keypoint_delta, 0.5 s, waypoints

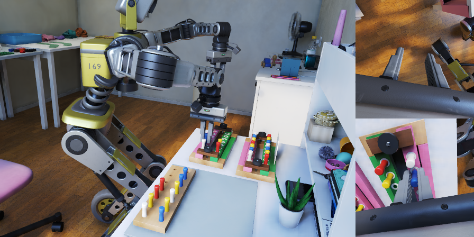R 116 390 868, 0 100 0, -93 0 36, 11. L 190 266 1260, 0 100 0, -81 0 -58, 39. Base. Camera 448, 2 35 94, 100 -5 0

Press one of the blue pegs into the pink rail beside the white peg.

R500510500489499503510499496 B500500500
